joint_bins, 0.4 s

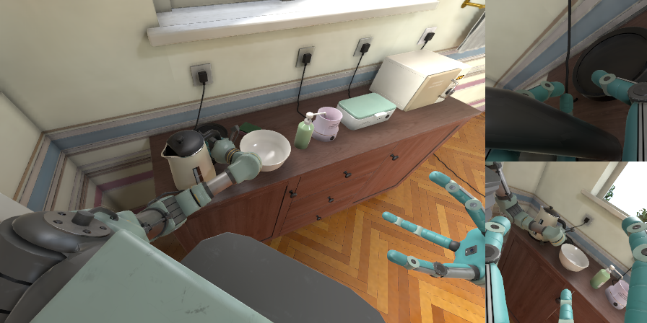R joints 5 45 4 129 -76 68 -160, 359 -152 299, 17 98 0, 98 -17 2, 142, tips 0 -82 147, 71 41 147, -71 41 147. L joints 25 22 -33 93 83 133 -73, 531 418 95, 33 92 -22, 89 -38 -24, 28, tips 0 45 147, 10 -6 147, -9 -5 147. Torso joints 410. Camera 94 35 622, 58 30 -75, 46 -89 0

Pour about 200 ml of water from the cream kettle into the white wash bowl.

128 128 128 128 128 128 128 255 128 128 128 128 128 128 128 128 128 128 128 128 128 128 128 128 6 128 103 118 125 130 126 128 128 128 128
